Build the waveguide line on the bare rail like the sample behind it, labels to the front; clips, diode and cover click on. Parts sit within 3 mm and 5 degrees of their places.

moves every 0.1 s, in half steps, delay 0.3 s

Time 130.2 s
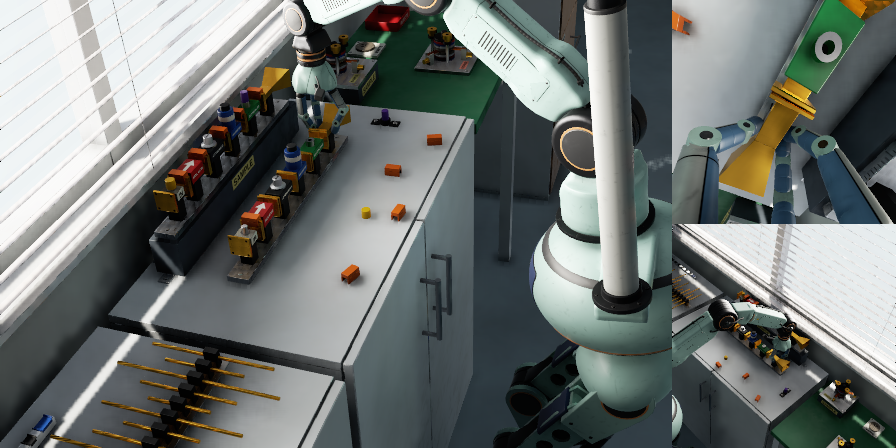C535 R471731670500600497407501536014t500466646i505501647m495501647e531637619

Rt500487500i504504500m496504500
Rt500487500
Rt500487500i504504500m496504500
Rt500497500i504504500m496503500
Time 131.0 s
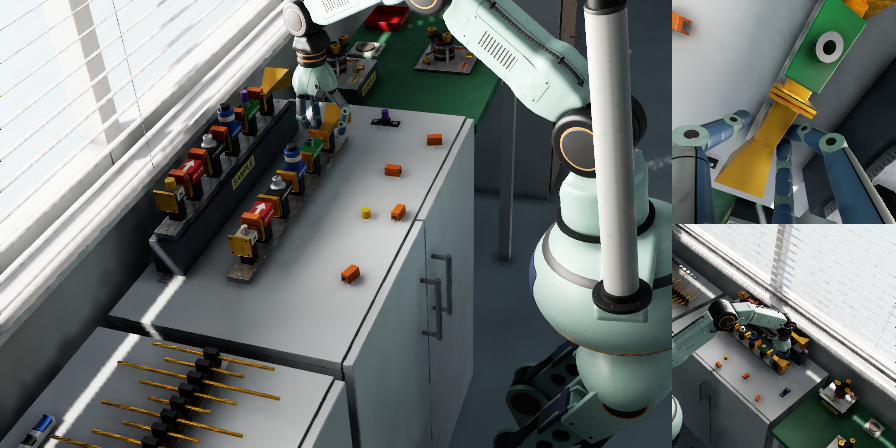C535 R471732670500600497407501536033t500452646i511506647m490506647e531637619

hold
R500478500
R503456500
R508448500
R521452502500506500500
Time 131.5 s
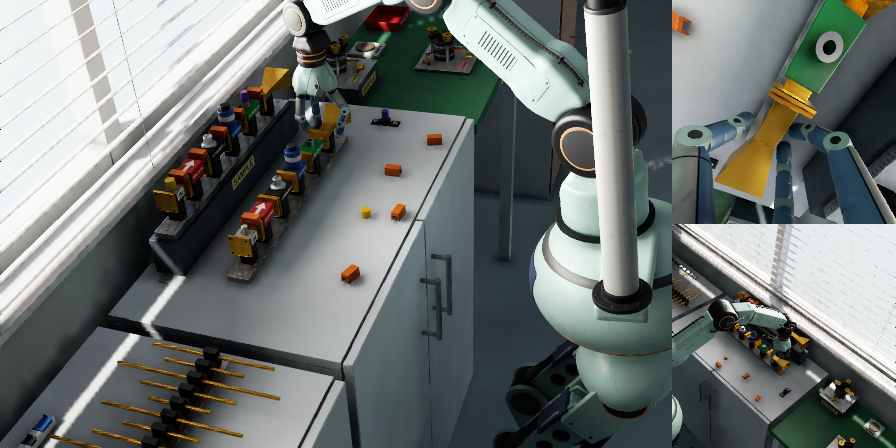C535 R471731670500600497407501536034t500455646i513507647m487507647e532636618

R548462504501520499500
R576472505501534499500
R592482507501546499500
R599490508500554497500
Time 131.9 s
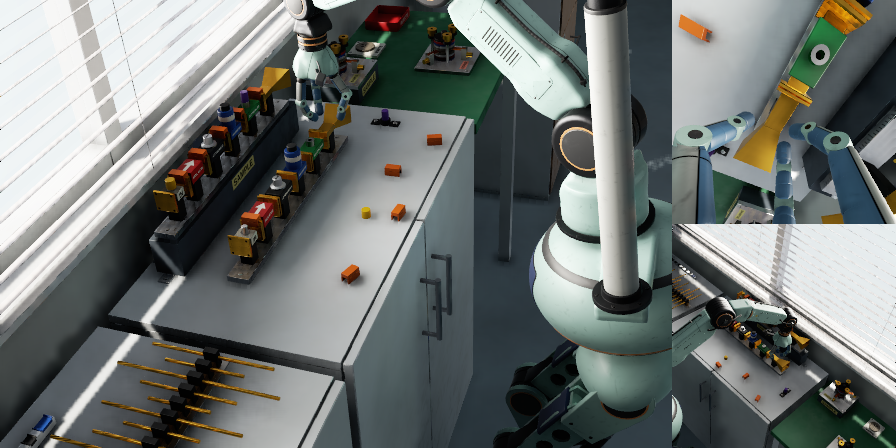C535 R475720671500600497408501540034t500455646i513507647m487507647e537629616

R600498507500556497500
R599502506500556497500
R600506507501556499500
R599512508501556499500
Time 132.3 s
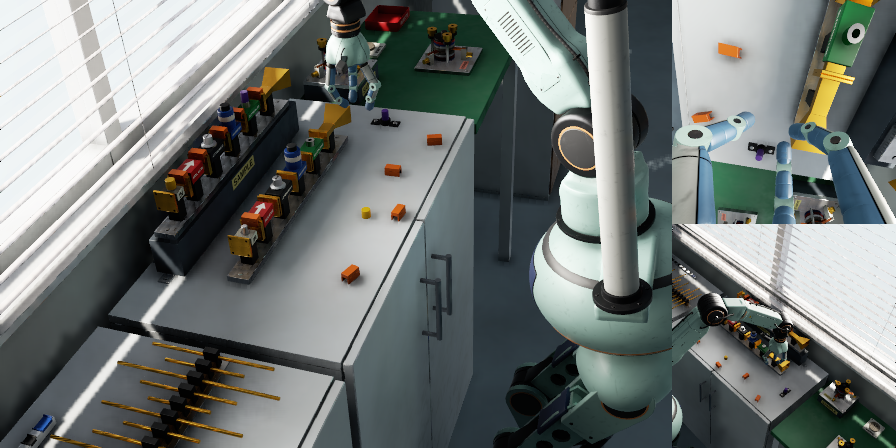C535 R496717672500600498428501570034t500455646i513507647m487507647e548618613

R595522507500556497500
R589534507500554497500
R573554505501550499500
R556566504501544499500
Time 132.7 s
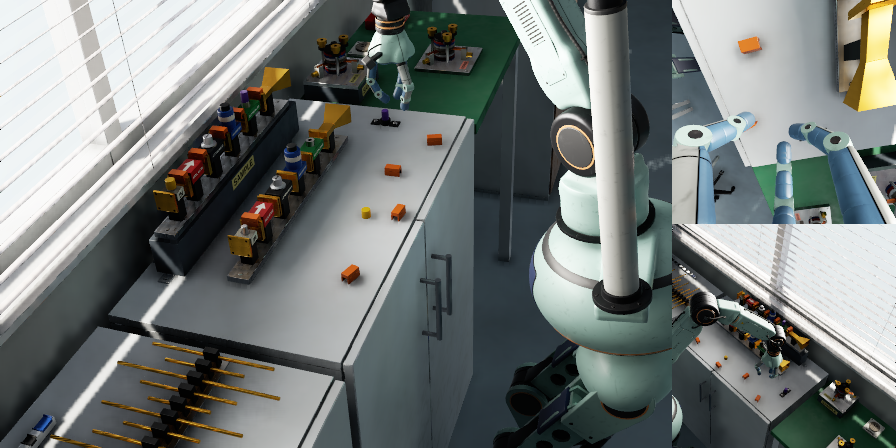C535 R517720674499600499464500593034t500455646i513507647m487508647e558613611

R532562502501528499500
R513550502501512499500
R503528500
hold
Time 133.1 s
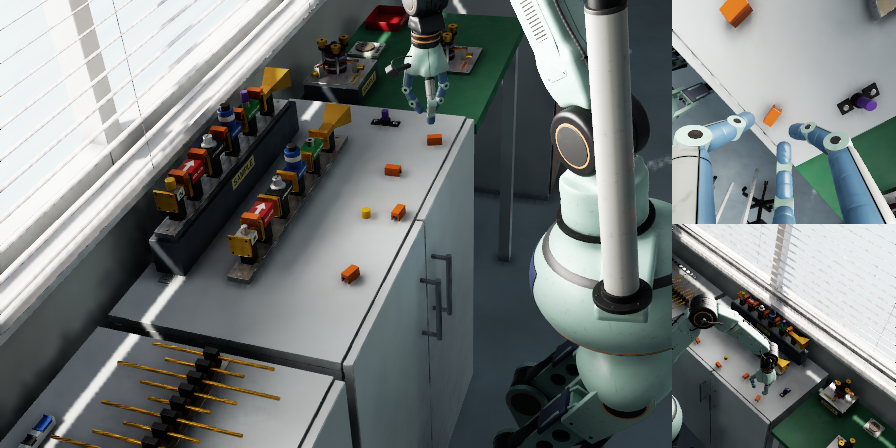C535 R532732675500600500499500600034t500455646i513507647m487508647e559614615

R501500499500500500500
hold
R500502500t500504501i495497500m505497500
R499512499
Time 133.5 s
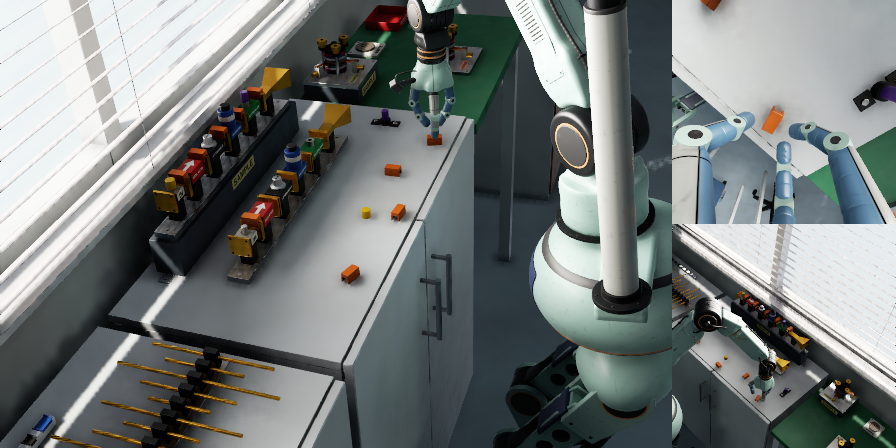C535 R533737675500600500502500600034t500455646i513507647m487508647e559615617

R500524497t500505500m505497499
R501528499t500505499i495497499m506497499
R501524499t500506500i495497500m505497500
Rt500505500i495497500
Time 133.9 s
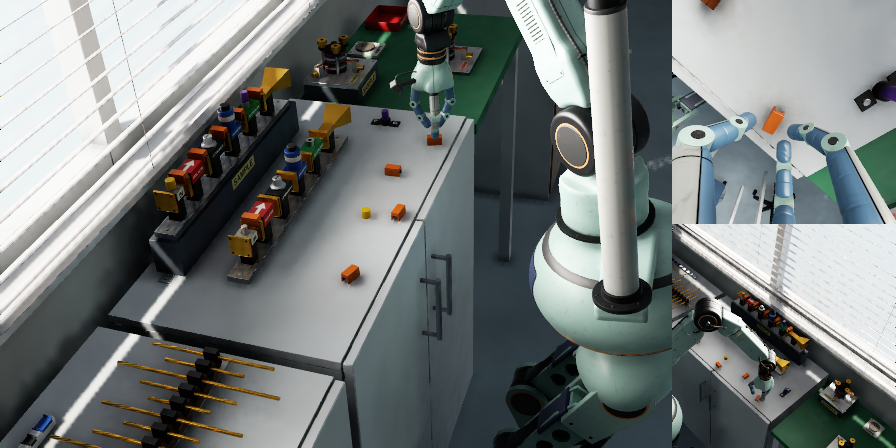C535 R533739675500600500502500600027t500458647i510505647m490505647e558617618

R500504500t500504500
Rt500505500m503499499
R500500500t500505500
Rt500505500
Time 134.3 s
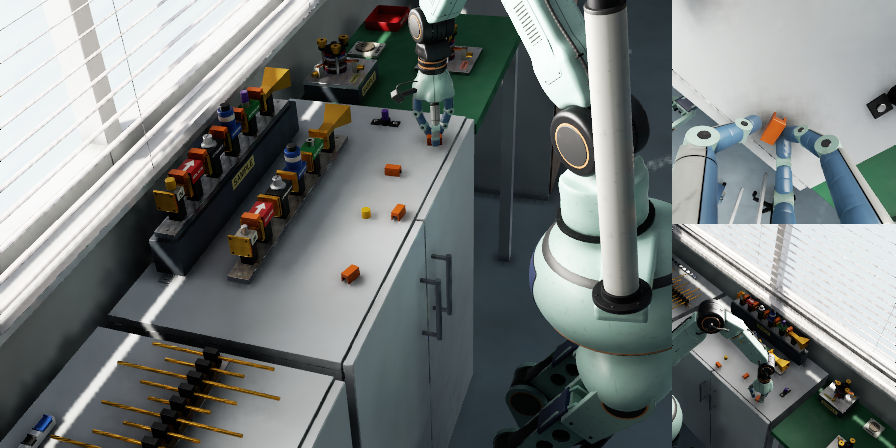C535 R533743675500600500502500600018t500464647i507503648m493503648e557618620

Rt500505500
Rt500505500
Rt500505500
Rt500502499i494498497m506498497
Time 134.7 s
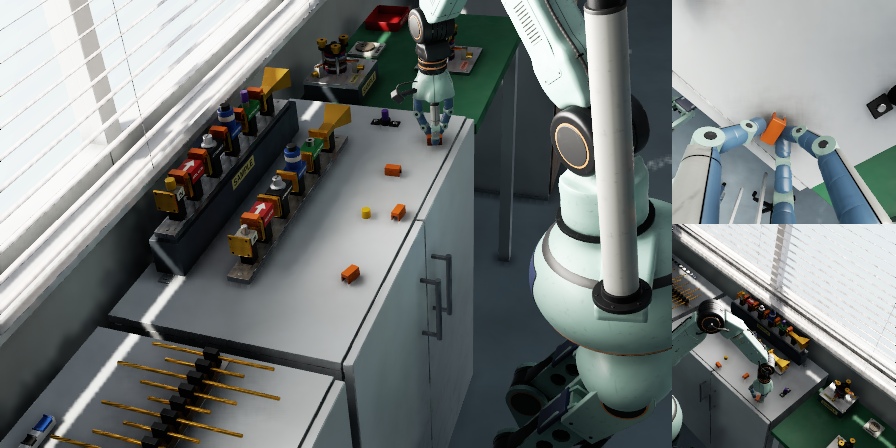C535 R533743675500600500502500600014t500470647i506502648m493503648e557618620

Rt500504498i490495494m510495494
Rt500507497i486493492m514493492
Rt500509497i485492491m515493491
hold
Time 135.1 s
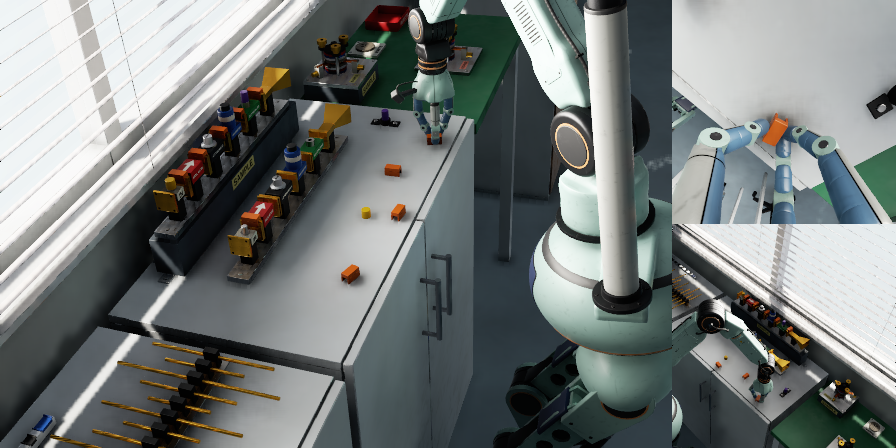C535 R533743675500600500502500600012t500472647i506503648m493503648e557618620

hold
hold
R500496500
R500474500
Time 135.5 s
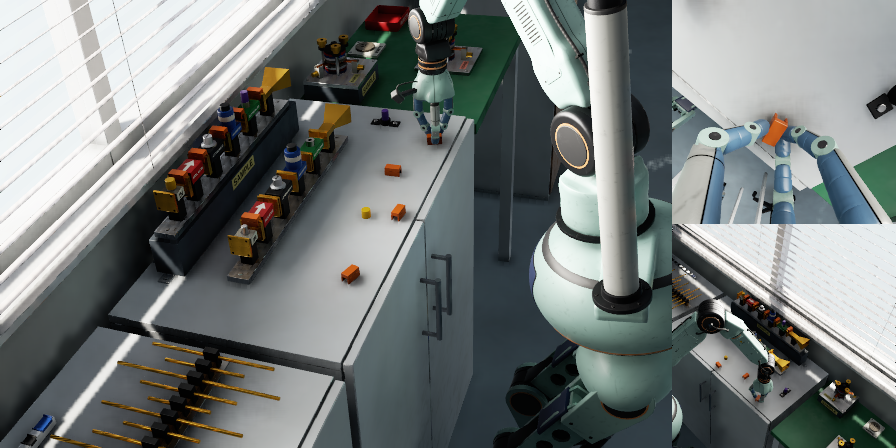C535 R533743675500600500502500600009t500473646i505501648m494502647e557618620

R497448497
R486426488500502500500
R474412478500504500500
R456418462500506500500
R441434449499508499500
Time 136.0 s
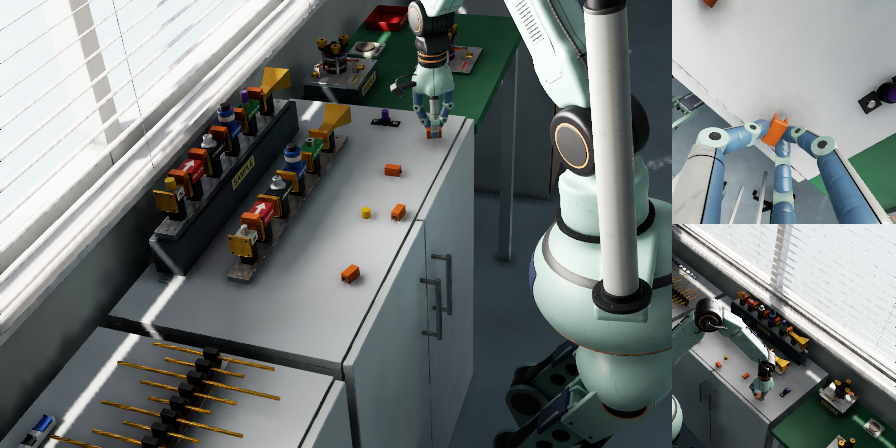C535 R533735674500600500503500600009t500473646i505501648m494502647e559613614

R428450439499510499500
R423464436500510500500
R421474431499510501500
R420482430499510501500
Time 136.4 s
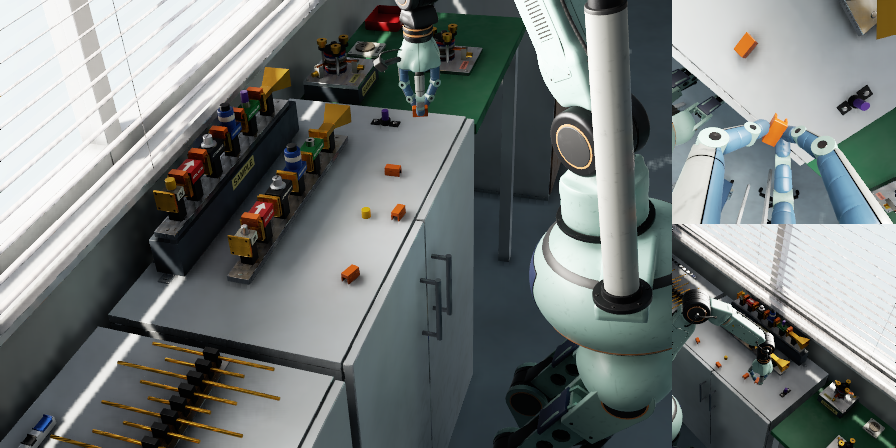C535 R522718665500600501508499600009t500473646i505501648m494502647e560608602

R418488428499510501500
R418490431499510501500
R420494430497510500500
R418496428500510500500
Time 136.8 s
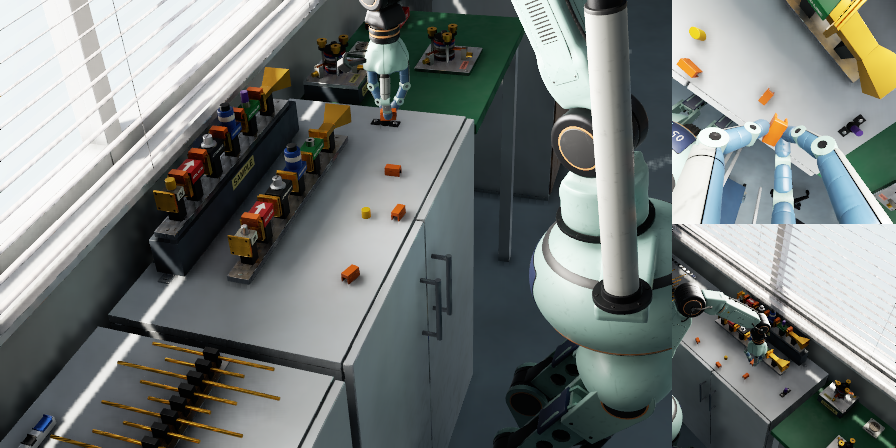C535 R504713649500600501516499599009t500473646i505501648m494502647e557607596

R418498428500510500500
R418500428499510501500
R418502431499510501500
R420504430499508501500
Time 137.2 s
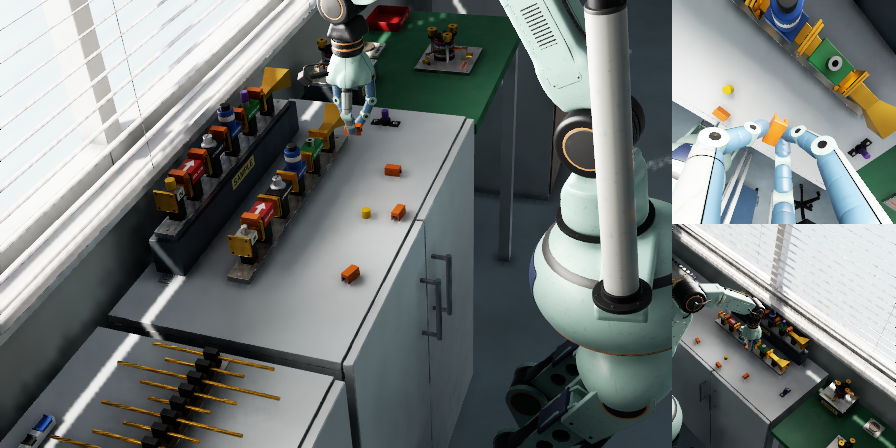C535 R486711633501600501523499597009t500473646i505501648m494502647e550609592

R420506430499508501500
R420508430499510501500
R421514431500508500500
R428522436500506500500
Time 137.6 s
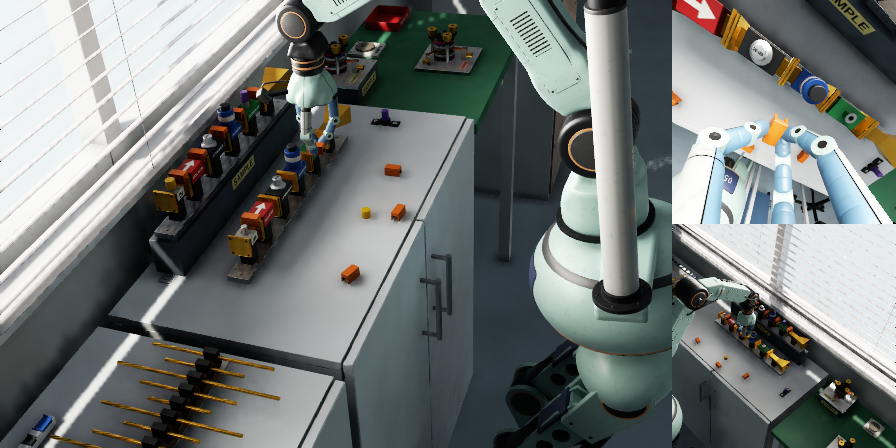C535 R469712618501600500530499595009t500473646i505501648m494502647e540614589

R450528456
R472530477
R489518491
hold
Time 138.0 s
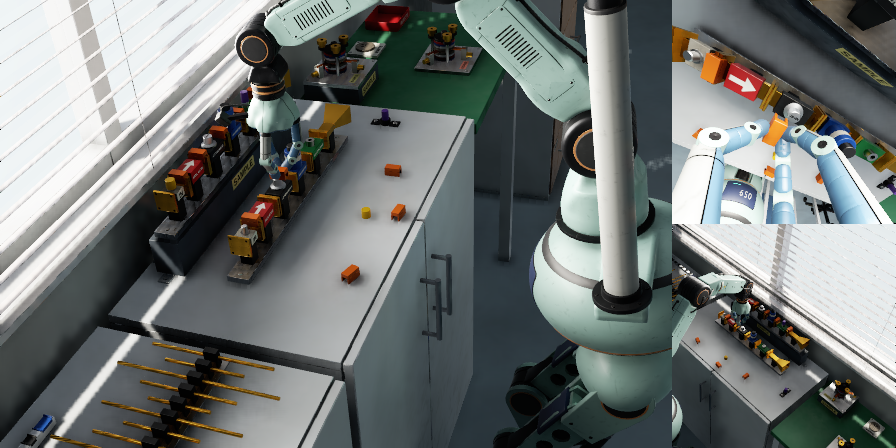C535 R452716603501600500536499593009t500473646i505501648m494502647e529622585

R500500500500500503500
hold
hold
R500504503
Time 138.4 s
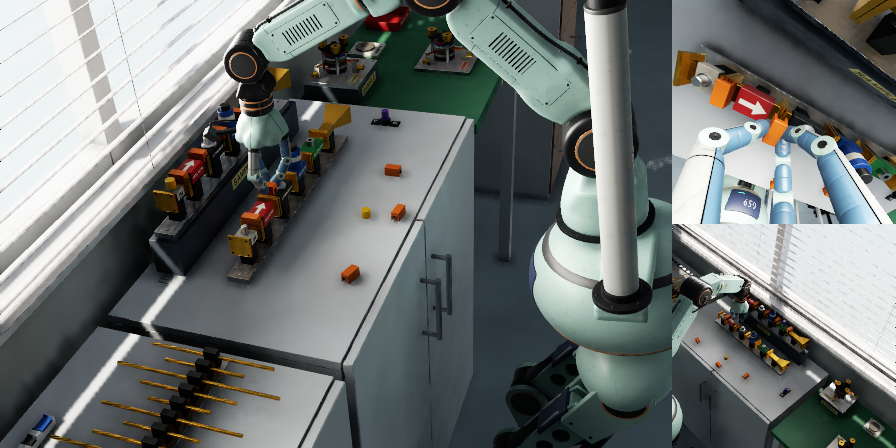C535 R450719601501600500536500593009t500473646i505501648m494502647e528623585

R498508504501502501500
R498510504
R499510501501502501500
R500512500
